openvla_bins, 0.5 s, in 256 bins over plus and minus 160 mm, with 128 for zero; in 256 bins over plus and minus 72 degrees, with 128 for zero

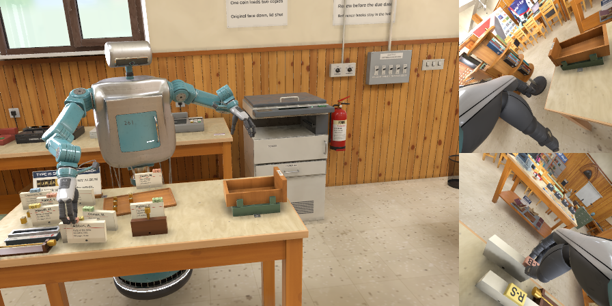R -522 218 1132, 5 96 29, 9 29 -95, 13, tips 15 32 124, 21 59 125, 4 60 124. L 62 -96 1692, 5 95 29, -81 -13 57, 96, tips 15 12 123, 21 -106 124, 4 -106 125. Base. Camera 631, -5 -95 -30

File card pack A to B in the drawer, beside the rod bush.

112 63 117 128 117 124 1 128 128 128 128 128 128 128 128 128 128 128 128 128 128 128 255 128 128 128 128 128 128 128 128 128 128 128 128
